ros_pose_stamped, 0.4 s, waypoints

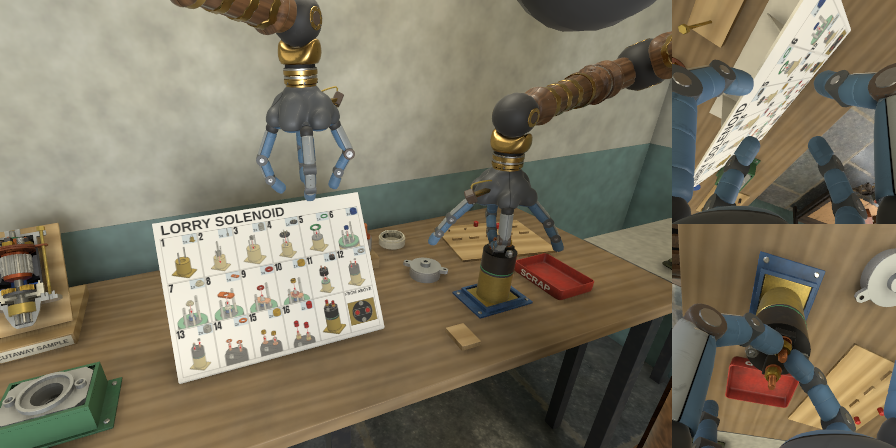R 407 -7 149, -1 0 -100, 88 -47 -1, 10, tips 0 -15 162, 131 0 169, -1 15 162, -130 0 169. L 505 384 319, 0 0 -100, -17 -99 0, 83, tips 0 51 179, 52 0 179, 0 -51 178, -52 0 179. Base. Camera -191 553 569, 86 -28 -43, -32 -95 -3
right_pose: {position: {x: 0.4074, y: -0.0074, z: 0.1491}, orientation: {x: -0.858, y: -0.513, z: 0.003, w: 0.001}}
right_gripper: {position: 0.0097}
right_thumb: {thumb_x: 0.0000, thumb_y: -0.0147, thumb_z: 0.1624}
right_index: {index_x: 0.1309, index_y: 0.0001, index_z: 0.1690}
right_middle: {middle_x: -0.0008, middle_y: 0.0146, middle_z: 0.1623}
right_ring: {ring_x: -0.1305, ring_y: -0.0001, ring_z: 0.1687}
left_pose: {position: {x: 0.5045, y: 0.3842, z: 0.3191}, orientation: {x: -0.996, y: 0.084, z: 0.000, w: 0.000}}
left_gripper: {position: 0.0831}
left_thumb: {thumb_x: 0.0000, thumb_y: 0.0514, thumb_z: 0.1792}
left_index: {index_x: 0.0517, index_y: 0.0002, index_z: 0.1788}
left_middle: {middle_x: 0.0002, middle_y: -0.0513, middle_z: 0.1784}
left_ring: {ring_x: -0.0516, ring_y: 0.0003, ring_z: 0.1790}
base: {forward: 0.0000, left: 0.0000, turn_left: 0.000}

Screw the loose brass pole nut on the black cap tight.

right_pose: {position: {x: 0.4074, y: -0.0075, z: 0.1495}, orientation: {x: -0.961, y: -0.278, z: 0.002, w: 0.000}}
right_gripper: {position: 0.0000}
right_thumb: {thumb_x: 0.0000, thumb_y: -0.0106, thumb_z: 0.1598}
right_index: {index_x: 0.1237, index_y: 0.0001, index_z: 0.1726}
right_middle: {middle_x: 0.0000, middle_y: 0.0082, middle_z: 0.1584}
right_ring: {ring_x: -0.1241, ring_y: 0.0000, ring_z: 0.1725}
left_pose: {position: {x: 0.5044, y: 0.3844, z: 0.3189}, orientation: {x: -0.996, y: 0.084, z: 0.000, w: 0.001}}
left_gripper: {position: 0.0833}
left_index: {index_x: 0.0512, index_y: 0.0002, index_z: 0.1787}
left_middle: {middle_x: 0.0002, middle_y: -0.0511, middle_z: 0.1784}
left_ring: {ring_x: -0.0517, ring_y: 0.0003, ring_z: 0.1789}
base: {forward: 0.0001, left: -0.0001, turn_left: 0.000}
